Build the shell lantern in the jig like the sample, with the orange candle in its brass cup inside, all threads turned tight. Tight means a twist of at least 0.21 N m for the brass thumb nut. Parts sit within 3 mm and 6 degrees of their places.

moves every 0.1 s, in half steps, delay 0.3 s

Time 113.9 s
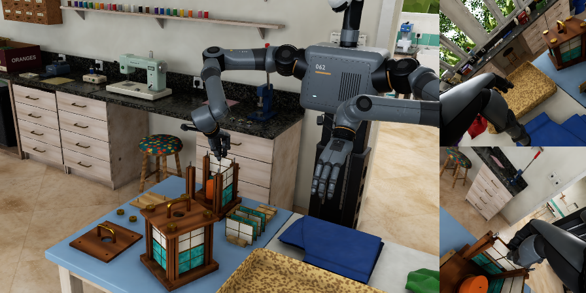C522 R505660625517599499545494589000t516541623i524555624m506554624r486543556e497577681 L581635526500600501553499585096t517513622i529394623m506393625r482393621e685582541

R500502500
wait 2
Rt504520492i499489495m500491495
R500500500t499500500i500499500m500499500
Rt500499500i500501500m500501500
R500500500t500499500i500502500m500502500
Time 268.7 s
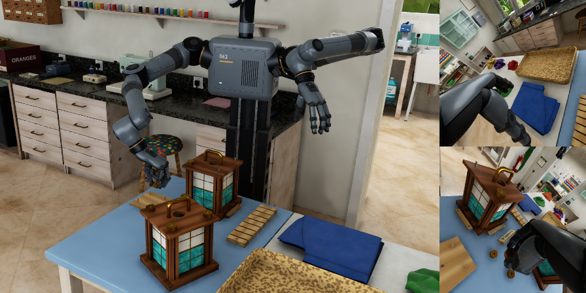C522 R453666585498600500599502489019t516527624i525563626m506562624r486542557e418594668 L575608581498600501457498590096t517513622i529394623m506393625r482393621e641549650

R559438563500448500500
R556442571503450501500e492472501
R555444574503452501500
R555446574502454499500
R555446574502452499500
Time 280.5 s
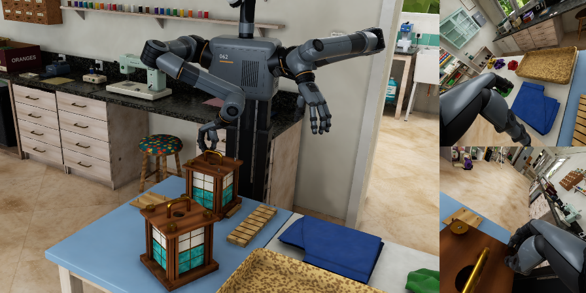C522 R494655632500600499428501570018t517530623i525564624m506565624r487540559e442567645 L575608581498600501457498590096t517513622i529394623m506393625r482393621e641549650

R501500502500604500500t502514496i500495499r500501499
R501500502500604500500t502519494i499493498m500493498r500501499e442498546
R501500502498604501500r500502499
R503500501497604499500t502519494i499491497m500492497e442488557
R502500499497604499500
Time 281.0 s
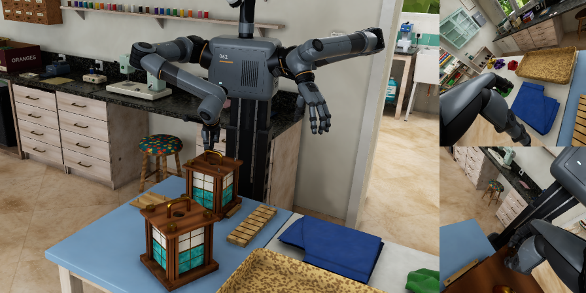C522 R494655633499600499522501598019t517529623i525564624m506565624r487542557e429570653 L575608581498600501457498590096t517513622i529394623m506393625r482393621e641549650

R502500499499604498500e449476567
R501502497498602501500
R501502497498598501500t502516495i499493498m500493498e473454552
R501500497499564498500t501507498i500497499m500497499
R501500497499520498500t500499500i500501500m500501500
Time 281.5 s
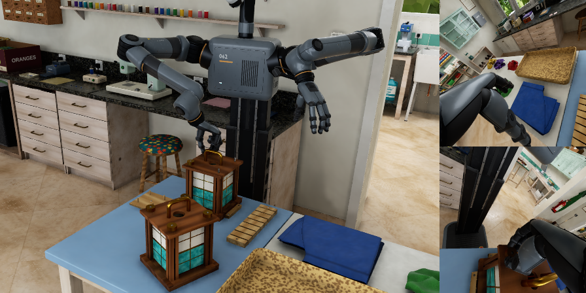C522 R494655633497600500594503535019t517530623i525564624m506565624r486543556e414566669 L575608581498600501457498590096t517513622i529394623m506393625r482393621e641549650

R500502496500470500500t500499500m500501500e503522488
R498502496500426500500t500499500i500502500m500502500
R499500498502404499500t500498500i500502500m500502500
R502500499502396499500m500502500
R503500501502394499500m500501500e555524429
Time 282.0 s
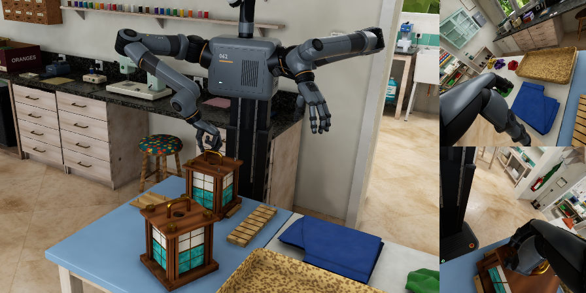C522 R494655633497600500599503515023t517527623i525566624m506566624r486543556e411561675 L575608581498600501457499590096t517513622i529394623m506393625r482393621e641548650

R501498502501392502500
R501498502501392502500t500499500r500499502e563512436
R501498502503394501500t500498500i500501500m500501500r500498504
R500500500501394502500r500499505e562498452
R500500500501394502500i500502501m500501501r500499505e565482455
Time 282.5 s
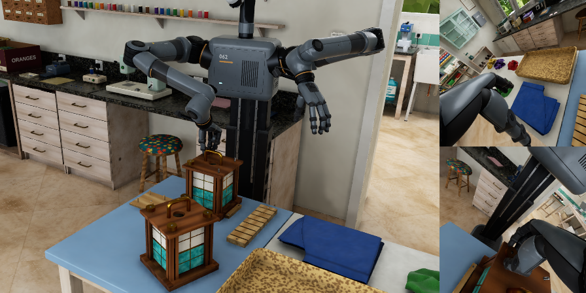C522 R494655633499600498542502591026t517526623i525568624m506568624r486543556e422570660 L575608581498600501457498590096t517513622i529394623m506393625r482393621e641549650

R500498500501394502500m500501501r500499505e557478465
R500498500501394502500r500499506
R501500502501394502500t500503500i500498500m500499500r500499504e536486482
R500500500500396500500t500499501m500499500
R498500501500428500500t500504501i499495500m500495500
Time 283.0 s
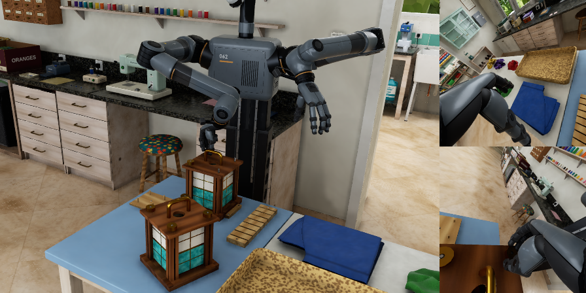C522 R494655633500600499446501584029t517524623i526570625m506570625r487541563e438568647 L575609581498600501457498590096t517513622i529394623m506393625r482393621e641549650

Rt500504500m500495500
R500500500500528500500t500508498i500495499m500496499e498502501
R500500500500574500500t501518495i499491497m500493497r500500497
R500500500500598500500t502515496i499493498m500495498
R498498501500606500500t503516496i499492498m500495498r500500497e468510517
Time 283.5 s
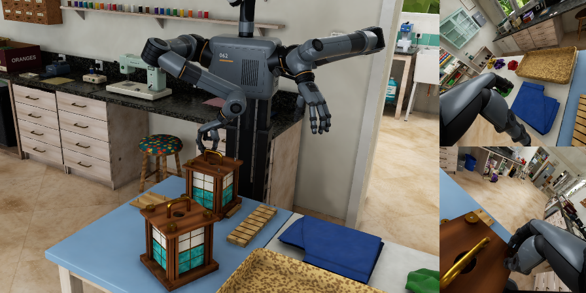C522 R494655633501600499408501540023t517526624i525565625m506565625r487540567e443565645 L575608581498600501457498590096t517513622i529394623m506393625r482393621e641548650

R498498501500606500500r500500497
R498498501500604500500t503517495i499490497m500494498r500500497
R498500501500604500500t503515496i499491497r500500497e446502536 Le498500501
R498500501497604499500t503513497i499492498m500496499r500500497
R500498500497604499500t503511497i499493498e438492552
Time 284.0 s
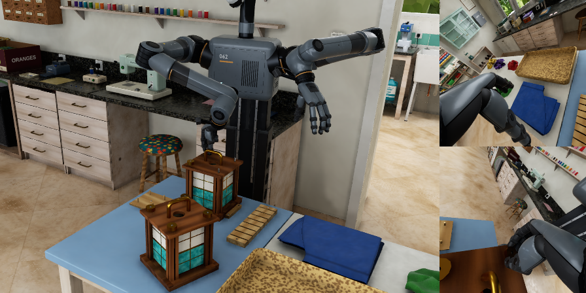C522 R494655633499600499478501597019t516529623i525565625m506564624r487540562e436569648 L575608581498600501457498590096t517513622i529394623m506393625r482393621e641549650

R500498500499604498500m500497499r500501497
R498500501499604498500t503509498i499494499e441484564
R498500501498606501500t502509498i499494498
R500500500498602501500t502508498m500497499r500501499e456466564
R498500501497598499500m500498499e470454555
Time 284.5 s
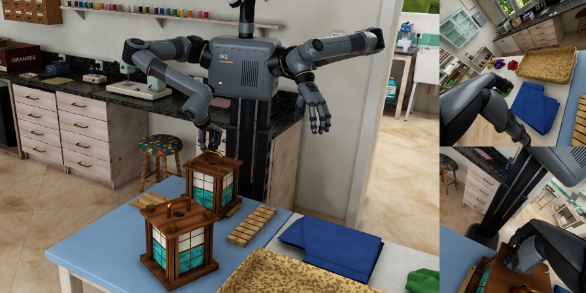C522 R494655633498600499570502572020t517529623i525565625m506564624r487541558e421568661 L575608581498600501457498590096t517513622i529394623m506393625r482393621e641549650

R500498500497572499500t501504499i500497499m500499499e485452535
R500498500499532498500t500500501i500500501m500499500r500499500
R500500500499484498500t500499500i500501500m500501500e499516498
R500500500500438500500t500499500i500502500m500502500
R500500500500410500500t500498500i500502500m500503500
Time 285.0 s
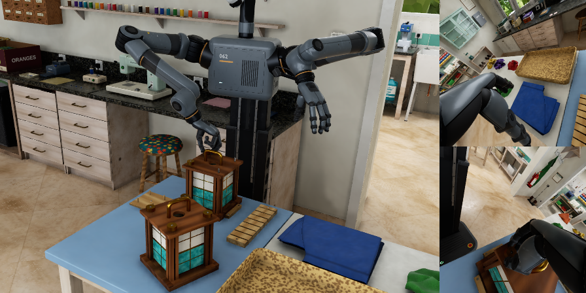C522 R494655633497600501600503498021t517528623i525566625m506564624r487542557e411558675 L575608581498600501457498590096t517513622i529394623m506393625r482393621e641548650

R501500502502398499500t500497500i500502500m500503500
R501500502502396499500t500497500i500503500m500503500e549530434
R502500499500396500500r500500502
R502500499501394502500i500501500r500499505e563514436
R500500500501394502500r500499505
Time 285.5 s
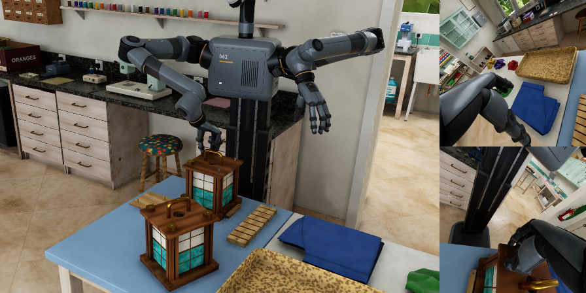C522 R494655633498600499578502563027t517525624i526569625m506568624r487541557e415567667 L575608581498600501457499590096t517513622i529394623m506393625r482393621e641549650

R498500501499396503500r500499506e560498453
R499500498498396501500r500500505e563482456
R500500500499396503500m500501501e557476465
R498500501499396503500i500499500
R498500501501394502500t500502499i500498499r500500501e536484482
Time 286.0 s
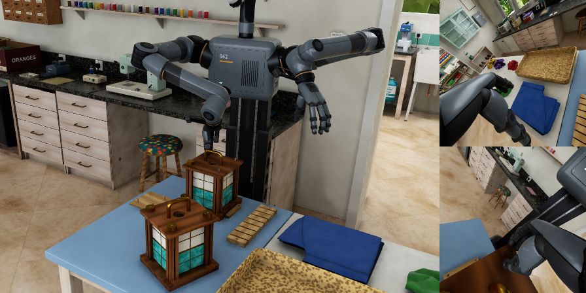C522 R494655633500600499489501599030t517524624i526571625m506569624r487540563e431570652 L575608581498600501457498590096t517513622i529394623m506393625r482393621e641549650

R499500498500394500500t501507499i500495499m500497499
R500500500500416500500t500505500i499494500m500495500
R501502502500460500500i500496501m500494500
Rt500504499i500499499m500498499
R498500501t501516495i500494498m500494497r500501498
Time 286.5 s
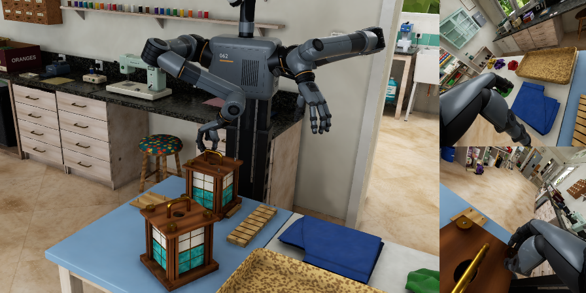C522 R494655633501600500411501546025t517527623i525567624m506569624r487540566e442565645 L575608581498600501457498590096t517513622i529394623m506393625r482393621e641548650

R498500501t502525491i499490496m500491495r500500497e504490500
Re506490499
Rr500500497
Rt503525491i499488496m500489496r500500497
R496498502498520501500t503523492i499489497
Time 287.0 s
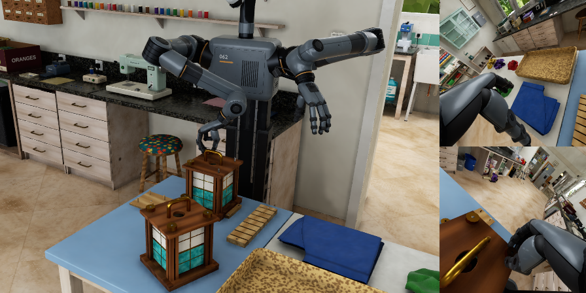C522 R494655632501600500407501537019t517530623i525564624m506565623r487540564e444564645 L575609581498600501457498590096t517513622i529394623m506393625r482393621e641549650

R496500502498562501500t502522492i499490497m500490497r500500497
R498500501500592500500t502521493m500491497
R499500503500604500500t502519494i499492498m500492498r500501497
R499500503499606498500t503518495i499493498m500493498e461510520
R499500503499604498500t503516495r500501498
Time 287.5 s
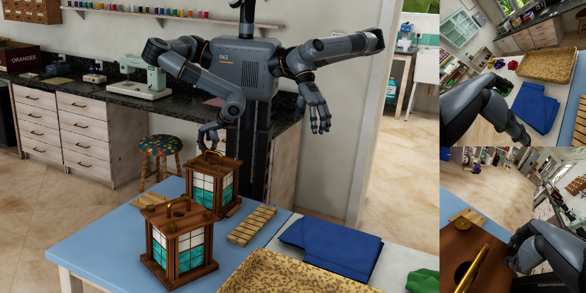C522 R494655632500600499422501563018t517530623i525564624m506565624r487540560e443565645 L575608581498600501457498590096t517513622i529394623m506393625r482393621e641549650

R501500502498604501500t503515496i500494499m500494498r500501499
R501500502498604501500t502514496r500501499e444498541
R501500502499604498500t502513496i500495498m500495498r500501499
R500500500499604498500t501512496i500495498e438492557
R500500500500602500500t501511497m500496499e445480558
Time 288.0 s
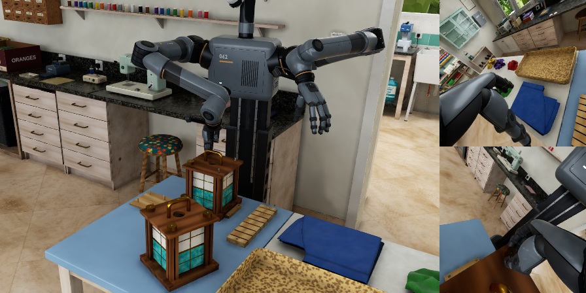C522 R494655633498600498512502599019t517529623i525565624m506565624r487542557e431569651 L575608581498600501457498590096t517513622i529394623m506393625r482393621e641549650

R500500500498604501500t501513496i500494498m500495498
R500500500498600501500t502518494i499491498m500492497
R499500498497594499500t502519494m500491497e468464554
R499500498497582499500t502515496i499493498m500493498
R502500499499548498500t501505499i500498499m500498499
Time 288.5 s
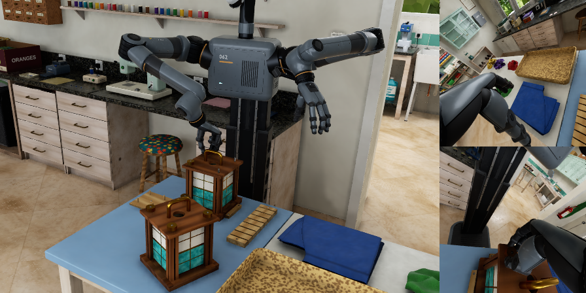C522 R494655633497600500590503544019t517529623i525565624m506565624r486542556e416565667 L575608581498600501457498590096t517513622i529394623m506393625r482393621e641549650

R501500497500508500500t500499500i500500499m500501500
R499502498501460502500t500499500i500502500e504532485
R501500497500422500500t500498500i500502500m500502500
R502500499502402499500t500498500i500502500m500502500
R502498499502394499500t500498500m500502500e546530433
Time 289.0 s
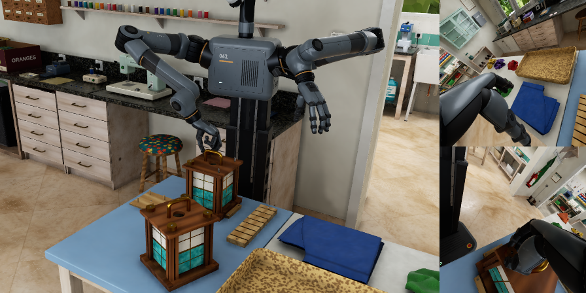C522 R494655633497600500600503504021t517528623i525566624m506566624r486542556e411558675 L575608581498600501457498590096t517513622i529394623m506393625r482393621e641548650

R503498501502392499500
R503498501503394501500e561514435
R501500502503394501500r500499502
R501500502501394502500t500499500m500501500r500499505e562508448
R501500502501394502500t500498500i500501500r500499505
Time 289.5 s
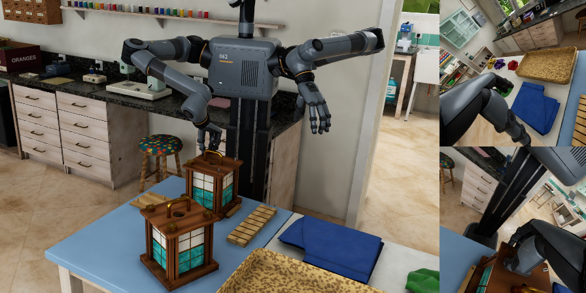C522 R494655633499600499556502583027t517526623i526569624m506569624r486542556e420568662 L575608581498600501457498590096t517513622i529394623m506393625r482393621e641549650

R500498500501394502500r500499505e562484458
R500498500501392502500r500499505e556470468
R500500500503394501500t500502500m500498500r500499505
R501500502503396501500m500499500e536482483
R500496500500400500500t500511498i500496500m500495499r500501500
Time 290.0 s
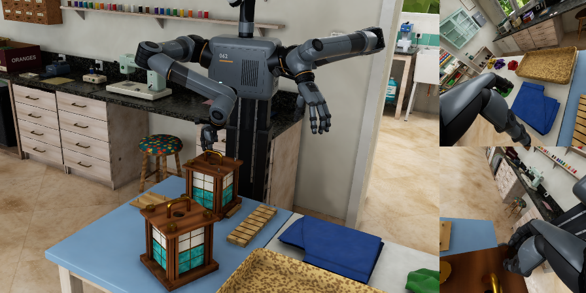C522 R494655632500600498461502592029t517524623i526569624m506570624r487541562e435569649 L575608581498600501457498590096t517513622i529394623m506393625r482393621e641548650

R499500503500436500500t499503500i500498500m500497500r500500501
R499500503500484500500t499498501i500497501m500496501
R498500501500538500500i500497501m500498501
R498500501498582501500t500505499i500499500m500499499
R500502500498600501500t502521494i499492497m500491496r500500497e475516512
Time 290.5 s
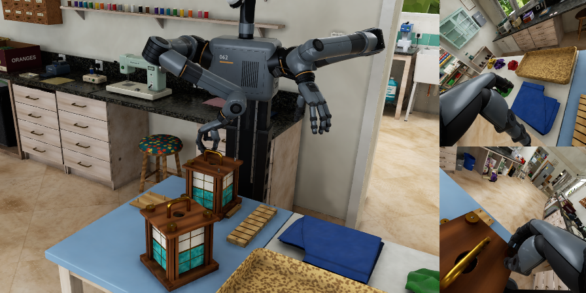C522 R494655633501600500407501537023t517527623i525567624m506566624r487540566e444564645 L575608581498600501457498590096t517513622i529394623m506393625r482393621e641549650

R500500500500604500500t504532488i499487495m500486493 Le500496500
R500500500500604500500t504528490i499488496m500486495r500500497
R498500501500604500500t504525491m500488495r500500497
R499498503499604498500t503522493i499490497r500500497e441502540
R501500502499606498500t503520493i499491497m500490496r500500497
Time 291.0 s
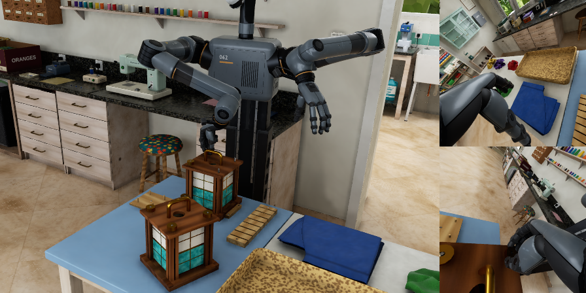C522 R494655633500600499462501593018t516530623i525564624m506564624r487540564e439567647 L575608580498600501457498590096t517513622i529394623m506393625r482393621e641549650

R500500500499604498500t503518495i499492498m500492497r500500497e440492551
R500500500497604499500t503515496i500494499m500493498
R500500500498604501500t503514496m500494498r500501497
R500500500500604500500t502512497i500494499e450474564
R500500500499596498500t501511497i500495499
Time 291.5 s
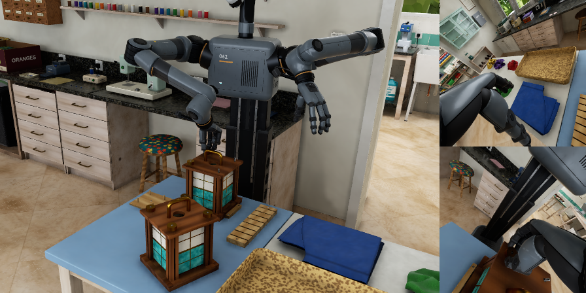C522 R494655633498600499558502582019t516529623i525565624m506564624r487540560e423567658 L575608581498600501457498590096t517513622i529394623m506393625r482393621e641549650

R499502498498590501500t501510497m500494498r500501499e477458546
R500500500498566501500t501505499i500498499m500497499
R500500500499530498500t500501500i500499500m500500501r500500501
R499502498500484500500t500499500i500501500m500501500r500499501e496520500
R499502498501438502500t500499500i500502500m500502500
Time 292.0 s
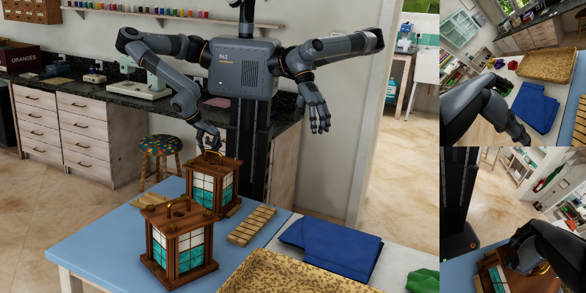C522 R494655633497600501600503504019t517529623i525565625m506564624r487542557e412560674 L575608581498600501457498590096t517513622i529394623m506393625r482393621e641549650

R500500500500408500500t500498500i500503500m500502500
R500500500502398499500t500498500i500502500m500503500
R502500499502396499500t500497500i500503500e549530434
R503498501503394501500t500498500
R501498502501394502500i500501500r500500502e563508436
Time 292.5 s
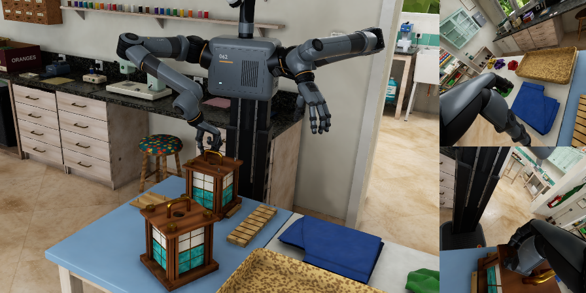C522 R494655633498600499589503546025t517526624i525568625m506567625r487541558e413564670 L575608581498600501457499590096t517513622i529394623m506393625r482393621e641549650

R501500502501394502500t500499500m500501500r500499505
R500500500501394502500r500499506
R500500500501396502500r500500505e563490456
R500500500501396502500r500500504e559472465
R500498500501394502500
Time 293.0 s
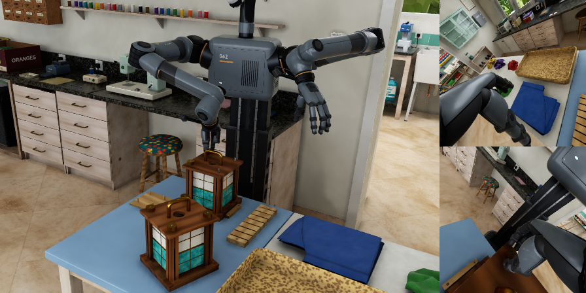C522 R494655633500600499509501600029t517524623i526570625m506569625r487540561e428570654 L575608581498600501457498590096t517513622i529394623m506393625r482393621e641549650

R500498500501396502500t500501500i500499500m500499500e536486482
R498500501498396501500t501508498i500496499m500496498r500500499
R498500501498416501500t500504500i500496500m500495500r500500501e521476493
R501500502500460500500t500501500i500496500
Rt499498501i500497501r500500501
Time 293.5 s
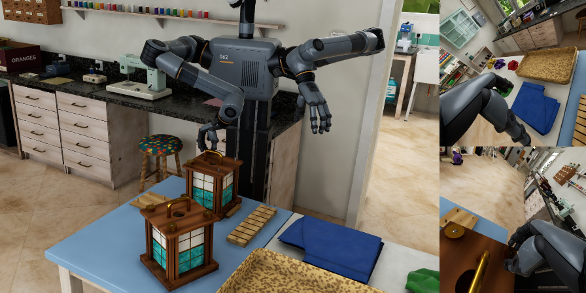C522 R494655632501600500421501561029t517524623i526570625m506569625r487540566e441566645 L575608581498600501457498590096t517513622i529394623m506393625r482393621e641549650

R498500501t500510498i500497499m500497499r500500499
Rt502522493i499491497m500492496r500500497
Rt503528490i499489496m500489495
Rt503524492m500492496r500500497
R498500501500520500500t503524492i499488496m500490496r500500497
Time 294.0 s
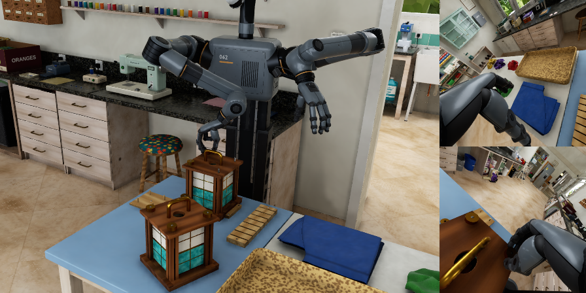C522 R494655633501600500407501537021t517527623i525565624m506564624r487540566e444563645 L575608581498600501457498590096t517513622i529394623m506393625r482393621e641549650

R496500500498560501500t503522493r500500497
R496500502498592501500t503521494i499490497m500491497r500500497
R498500501500604500500t504519494m500493497r500500497e469516514
R498500501500604500500t504517495i499492498m500494498
R498500501499604498500t504516496i499493498r500501497e454510525
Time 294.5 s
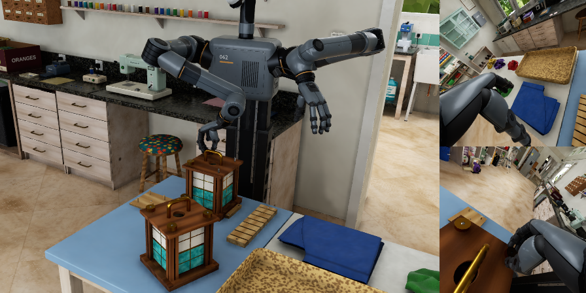C522 R494655633500600499423501563019t515529623i525564624m506563623r487540562e443565645 L575608581498600501457498590096t517513622i529394623m506393625r482393621e641549650

R498500501499606498500t503514496m500495498
R498500501500606500500i499493498e442500542
R498500501500606500500t502513496r500501499
R498500501497606499500t502513497e438488557
R498500501497606499500r500502499
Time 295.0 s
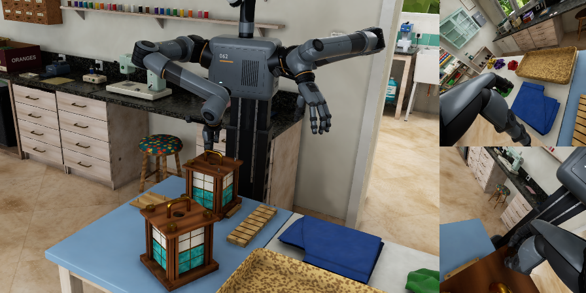C522 R494655633499600499511501599019t517529623i525565624m506563624r487541557e432569651 L575608581498600501457498590096t517513622i529394623m506393625r482393621e641548650

R498500501499606498500t503515496e448478563
R500500500499602498500
R498500501498594501500t503514496
R500500500497584499500t502511498i500494499m500496499e479458545
R500500500499550498500t500503499i500498499m500498499
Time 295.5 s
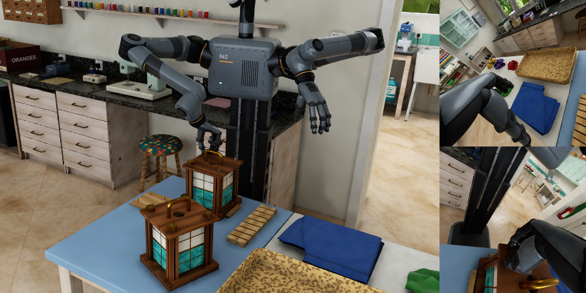C522 R494655633497600500590502544019t517529623i525565624m506564624r486543556e416565666 L575608581498600501457498590096t517513622i529394623m506393625r482393621e641549650

R500500500499508498500t499499500i500501500m500501500
R500502500500460500500t500499500m500501500e500534489
R500500500500422500500t500498500i500502500m500502500
R500500500502402499500t500497500i500502500m500503500
R500500500502396499500t500497500i500502500m500503500e545528435
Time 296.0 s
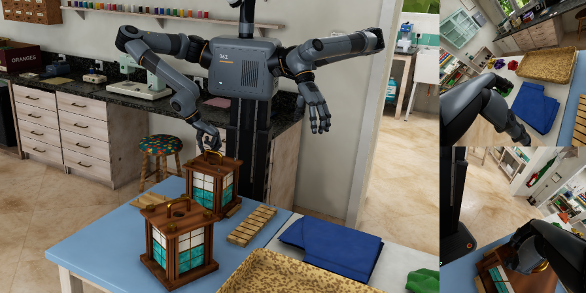C522 R494655633497600500600503504022t517528623i525567624m506565624r486543556e411558675 L575608581498600501457498590096t517513622i529394623m506393625r482393621e641549650

R501500502500396500500i500501500
R503498501501396502500m500502500r500499503
R500498500501394502500t500499500r500499505e564508438
R499500498501394502500r500499505
R499500498499396503500i500501500r500499505e561496455
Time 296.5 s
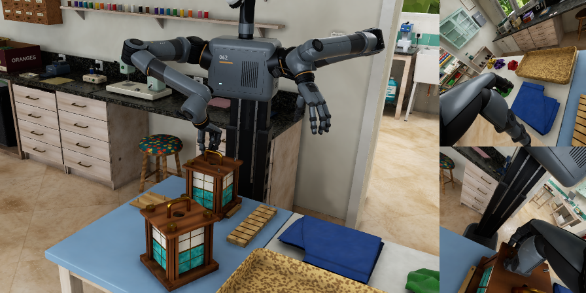C522 R494655633499600499556501583028t517525623i526569624m506568624r486543556e420569662 L575608581498600501457498590096t517513622i529394623m506393625r482393621e641549650

R500500500498396501500r500499505e558482463
R498500501500396500500r500499504e554474469
R498500501501396502500t500502500i500499500m500499500r500499503
R500500500498396501500t501503500i500499500
R500500500498400501500t501511498i500495499m500496499r500500499e522480490
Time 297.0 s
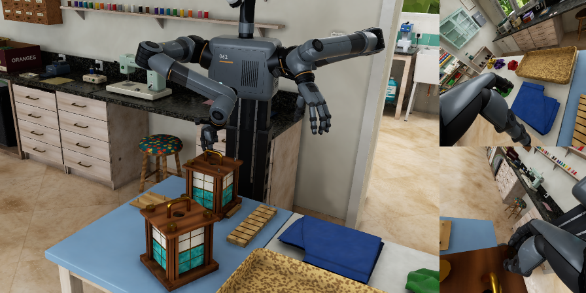C522 R494655633501600499460501592029t516524623i526570624m506569624r487541564e436569648 L575609581498600501457498590096t517513622i529394623m506393625r482393621e641549650

R498500501500436500500t500503500i500497500m500497500r500500501
R498500501500484500500t500498500i500496500m500496500
R498502501498538501500m500497501
R498502501498582501500t501514497i500495499m500496499r500500499e487514506
R500500500499600498500t503529490i499489496m500490495r500500497
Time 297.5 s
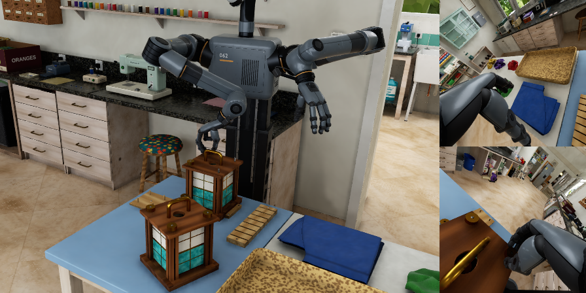C522 R494655633501600500407501537023t517527623i525566624m506566624r487540566e444564645 L575608581498600501457498590096t517513622i529394623m506393625r482393621e641548650

R500498500499604498500t504536485i499485494m500487493
R498500501500606500500t504530488i499486495m500489495r500500497e456508524
R499498503500606500500t504527490m500488496r500500497
R499498503500604500500t505525491i499486496m500489496r500500497e443504539
R499498503499604498500t504522492i499489497m500491496r500500497e441496544
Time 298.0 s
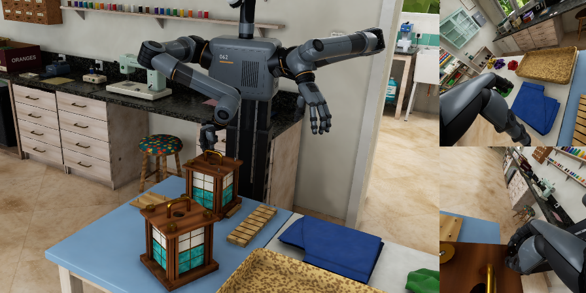C522 R494655632500600499462501593018t516530623i525565624m506564623r487540564e438568647 L575608580498600501457498590096t517513622i529394623m506393625r482393621e641549650

R501500502497604499500t504519494i499491498m500493497r500500497
R501498502498604501500t503515496i499493498m500495498e441486558
R500498500499604498500t503513497i499494499r500501497
R500500500499604498500t502512497i499493498m500496499e450472564
R500500500498598501500t502511497
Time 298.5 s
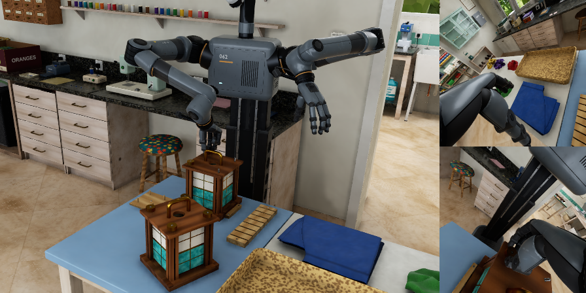C522 R494655633498600499558502582019t517530623i525566624m506564623r487540560e423568658 L575608581498600501457498590096t517513622i529394623m506393625r482393621e641549650

R500500500498590501500m500496499r500501499
R500500500497566499500t501506499i500497499m500498499e483466536
R500498500499530498500t500500501i500500501m500499500r500500501
R499500498500484500500t500499500i500501500m500501500r500499501e500518496
R499502498500438500500t500499500i500502500m500502500
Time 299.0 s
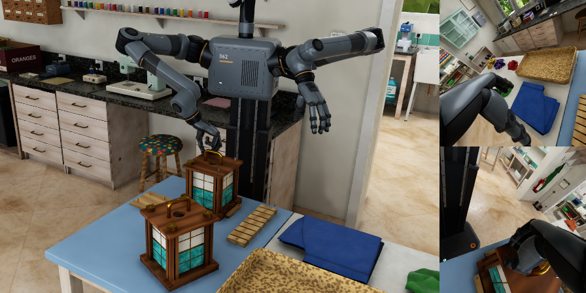C522 R494655633497600501600503504020t517529623i525566624m506564624r487542557e412560674 L575608581498600501457498590096t517513622i529394623m506393625r482393621e641549650

R500500500502410499500t500498499i500502499m500503499
R501500502502398499500t500497500i500502500m500503500
R501500502500394500500m500503500e549530434
R501500502501394502500t500497500i500501500m500501500r500500501
R502498499501396502500m500501500r500499504e563510436
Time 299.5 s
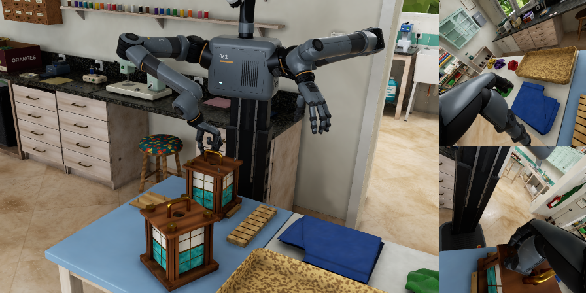C522 R494655633498600500589502546025t517527624i525569624m506567624r487541558e413565670 L575608581498600501457498590096t517513622i529394623m506393625r482393621e641549650

R502500499501396502500r500499506
R500500500501396502500m500501501r500499506e560502453
R499500498501396502500r500500505e563488456
R497500499499394503500e559474465
R498500501498394501500
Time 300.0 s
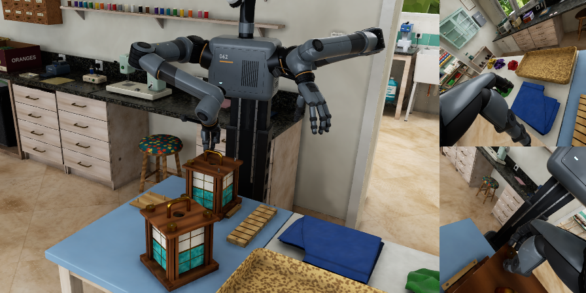C522 R494655633500600499509501600030t517523623i526570624m506569624r487540562e428570654 L575608581498600501457498590096t517513622i529394623m506393625r482393621e641549650

R500498500500396500500t500501500i500501500r500500501e536484482
R500498500501396502500t501507499i500498500m500496499r500501500
R500502500498416501500t500501500i500499500m500498500r500500501
R501502502498460501500t500504500i500496500m500495500
Rt499498500i500496500
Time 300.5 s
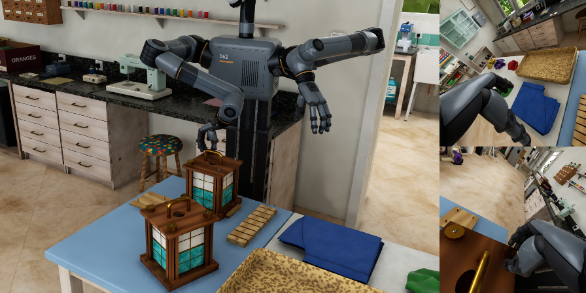C522 R494655632501600500421501561030t517524623i526570624m506570625r487540566e441566646 L575608581498600501457498590096t517513622i529394623m506393625r482393621e641549650

hold
Rt500507499m500497499r500500499
Rt502521494i499493498m500491496r500500497
Rt504532488i499487495m500486493
R498500501500520500500t503529489i499488496r500500497
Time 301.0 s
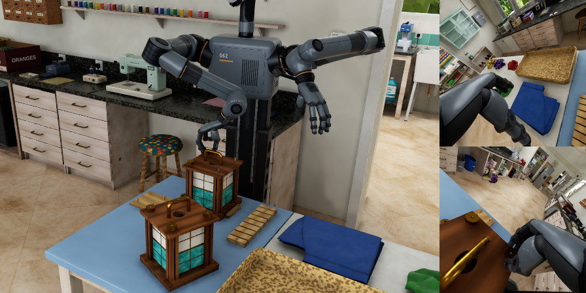C522 R494655633500600500407501537024t517525623i525565624m506565625r487540567e444564644 L575608581498600501457498590096t517513622i529394623m506393625r482393621e641548650

R498500501499560498500t503527490m500486494r500500497e489508505
R499500503499592498500t502525491r500500497
R499500503500602500500t502523492i499491497m500488495r500500497e471518513
R499500503500604500500t502520493i499492498m500489496r500500497
R501500502500604500500t502518494i500494498m500491497e455506527 Le499500498
